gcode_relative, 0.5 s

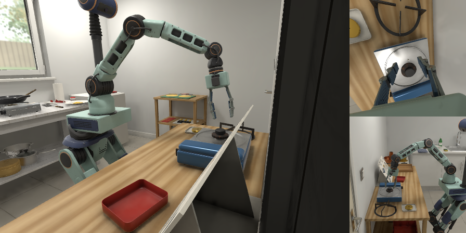R 654 72 158, 20 -8 -98, 98 -5 20, 66. Base. Camera 753 -789 354, -35 91 -24, 93 36 -2

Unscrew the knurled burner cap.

G91 G1 X0.4 Y-37.7 Z10.1 A6.8 B5.8 C-46.5 S65.8
